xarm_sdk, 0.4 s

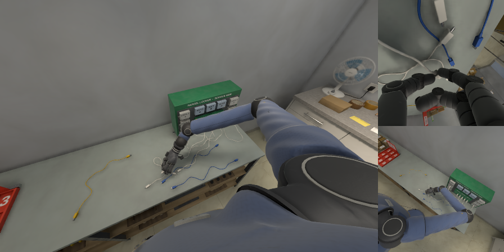R 543 -22 59, -21 64 -74, -93 10 35, 0, tips 0 -24 168, 15 2 172, -15 -25 119. Base. Head -24 47. Camera 130 -39 926, 62 -27 -73, -40 -92 0
arm.set_servo_cartesian([542.7, -21.8, 59.5, 154.8, 35.0, -111.0])
arm.set_gripper_position(0)
arm.move_thumb(0.0, -24.1, 168.3)
arm.move_index(15.2, 1.6, 172.0)
arm.move_middle(-15.2, -25.4, 119.2)
base.move(0.0, 0.0, 0.0)
head.move(-23.6, 46.9)

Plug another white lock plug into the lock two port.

arm.set_servo_cartesian([542.8, -21.9, 70.8, 154.6, 35.0, -111.0])
arm.move_thumb(0.0, -14.8, 164.2)
arm.move_index(15.2, -16.5, 161.1)
arm.move_middle(-15.2, -25.4, 119.4)
base.move(0.1, 0.0, 0.0)
